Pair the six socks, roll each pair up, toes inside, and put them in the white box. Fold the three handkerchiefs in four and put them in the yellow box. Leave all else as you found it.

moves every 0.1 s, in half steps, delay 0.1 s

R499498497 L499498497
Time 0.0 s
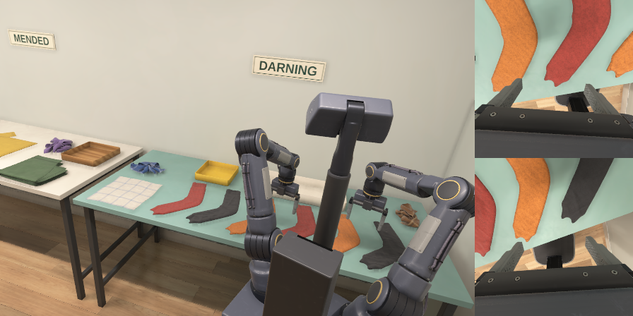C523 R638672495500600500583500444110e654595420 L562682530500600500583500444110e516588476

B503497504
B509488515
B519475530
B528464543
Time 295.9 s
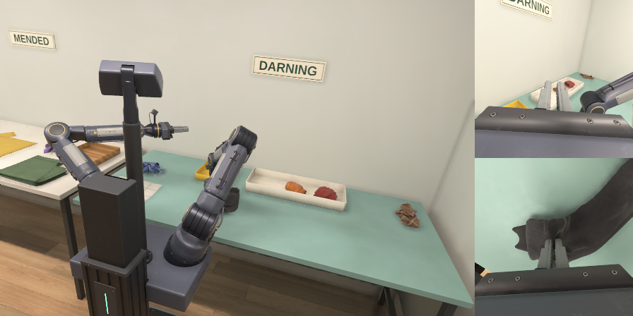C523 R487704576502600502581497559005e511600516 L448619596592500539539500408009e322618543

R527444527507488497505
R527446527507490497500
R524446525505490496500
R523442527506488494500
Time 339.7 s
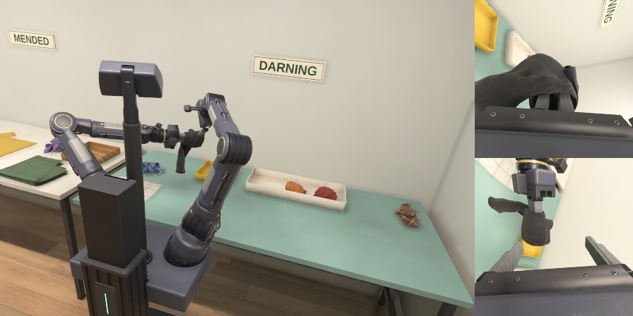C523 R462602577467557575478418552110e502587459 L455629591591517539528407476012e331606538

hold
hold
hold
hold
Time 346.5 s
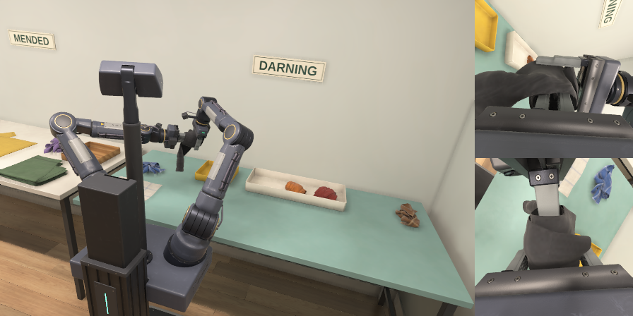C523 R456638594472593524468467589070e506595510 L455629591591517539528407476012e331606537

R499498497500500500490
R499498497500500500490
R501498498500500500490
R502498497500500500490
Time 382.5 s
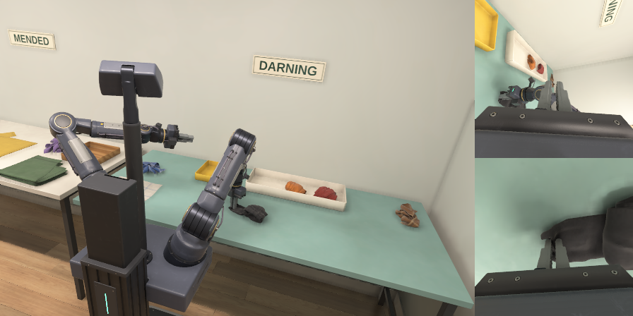C523 R511717580500600501580501440006e511605523 L455629591591518538528407476008e331606537

hold
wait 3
R502502497500500500506
hold
hold
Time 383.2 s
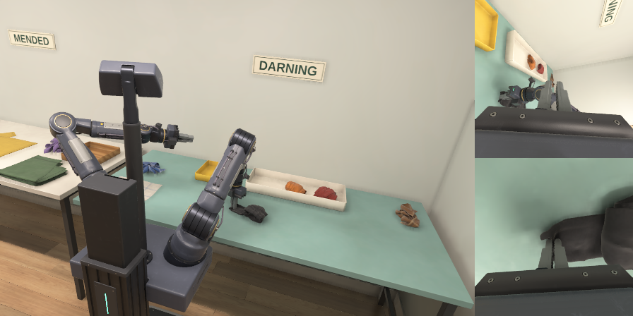C523 R511717580500600500580500440003e511605523 L455629591591518538528407476008e331606537

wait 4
R503486495502500501500
R505472492502498504500
R508464491502498504500
R511464490501500506500
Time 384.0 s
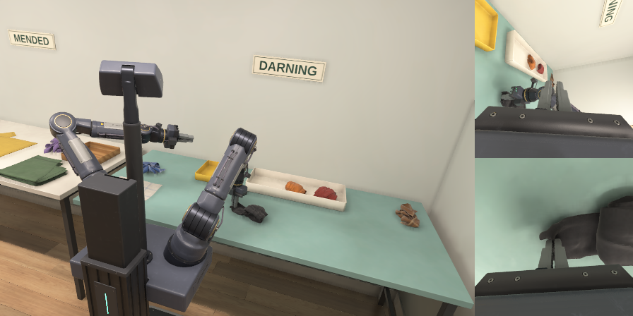C523 R512714579499600501580502440003e512603520 L455629591591518538528407476008e331606537

R511466490505500508500
R513466487510500511500
R516470487511500512500
R519470486508500513500
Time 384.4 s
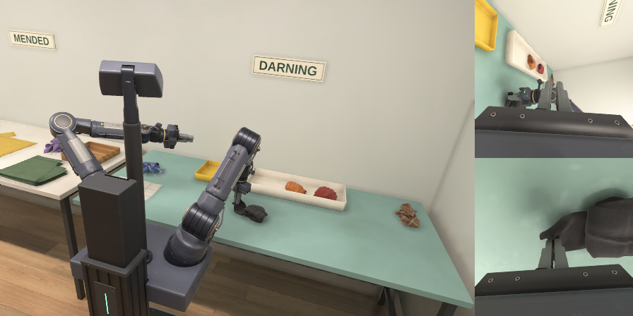C523 R514707577493600506580509440003e515600513 L455629591591518538528407476008e331606537

R520474484508500513500
R520476484510500514500
R521478483512500515500
R522480481512500518500
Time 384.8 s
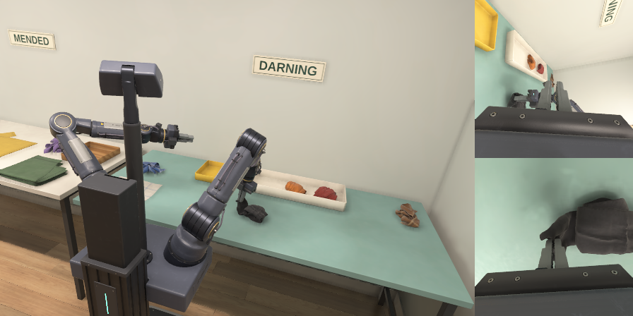C523 R519702574484598512578521442003e519598505 L455629591591518538528407476008e331606537

R522482481514500519500
R522484481514500519500
R522486481514500519500
R525492480514500519500
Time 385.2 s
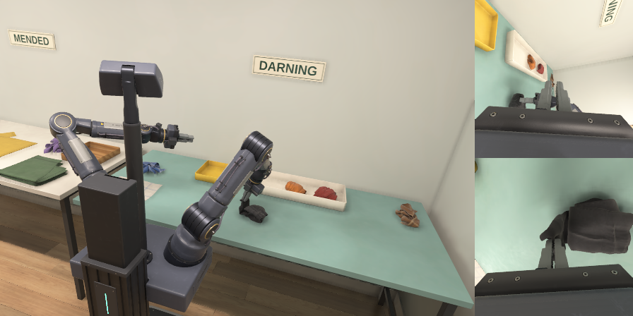C523 R523698571471593522575536444003e523598497 L455629591591518538528407476008e331606537

R524496482514500519500
R522500481514500519500
R522504481514500519500
R522508481514500519500
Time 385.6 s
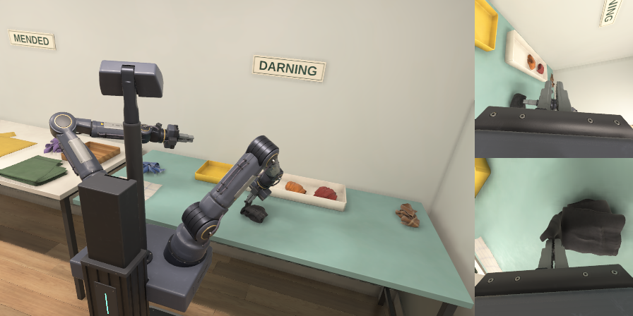C523 R528698567459586531569551449003e528600491 L455629591591518538528407476008e331606537

R521508483514500519500
R521510483514500519500
R522510481514500519500
R522512481514500519500
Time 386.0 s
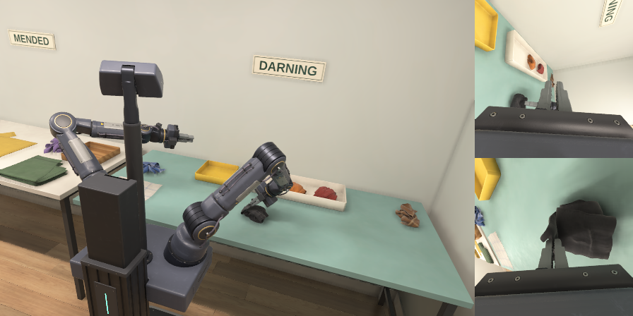C523 R533700564448576539561565455003e534605488 L455629591591518538528407476008e331606537

R521514483515500517500
R518514483513500516500
R510508488508500510500
hold
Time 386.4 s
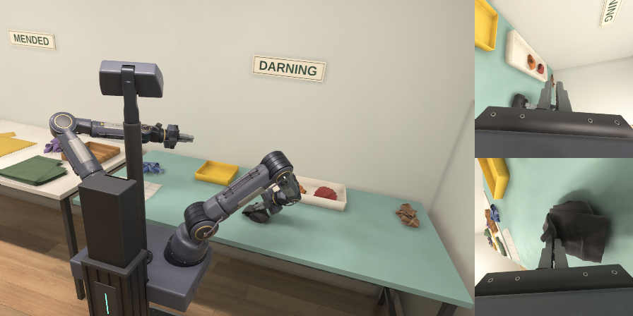C523 R537703560439565545552576461003e541611485 L455629591591518538528407476008e331606537

hold
R498500499500500500500
hold
hold
